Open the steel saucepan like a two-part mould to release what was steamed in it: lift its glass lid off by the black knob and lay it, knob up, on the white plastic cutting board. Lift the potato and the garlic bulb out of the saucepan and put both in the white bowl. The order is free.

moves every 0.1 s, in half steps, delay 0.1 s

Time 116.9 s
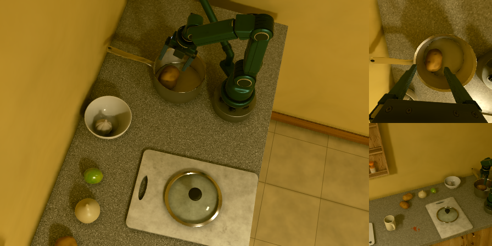C564 R525829461480598507592521467073

R498552501500502500500
R496572499
R496580499
R496576499
R498564501
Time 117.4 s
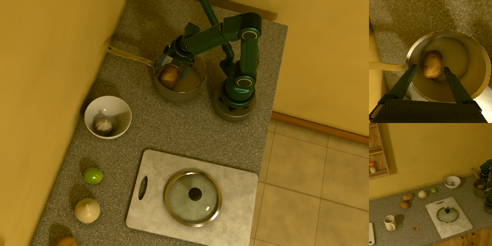C564 R524842461480598507592521466073

R500550500
R500534500
R500520500
R500510500
hold
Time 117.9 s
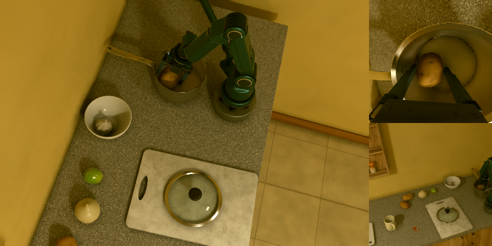C564 R524851461480598507592521466073

hold
R500500500500502500497
hold
R500500500500500500497
hold
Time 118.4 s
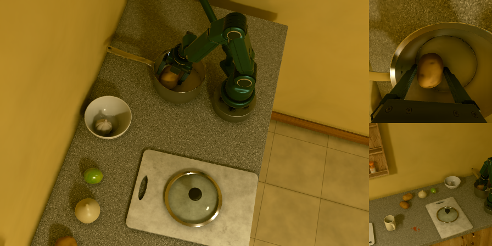C564 R524852461480598507591521466067

R500500500500500500497
hold
R500500500500500500497
hold
R500500500500500500497
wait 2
R502488499
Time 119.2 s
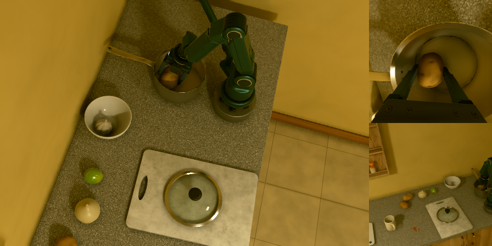C564 R524852461480598507592521466063

R504472499
R504444499
R506420498
R510400497
R510396497
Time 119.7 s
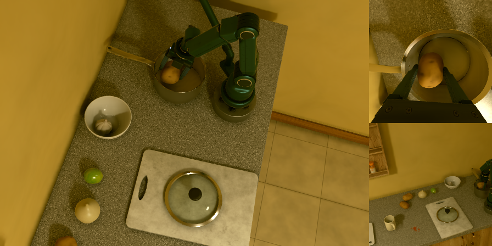C564 R525838461480598507592521466063

R508414498
R506438498
R504468499
R502486499
hold
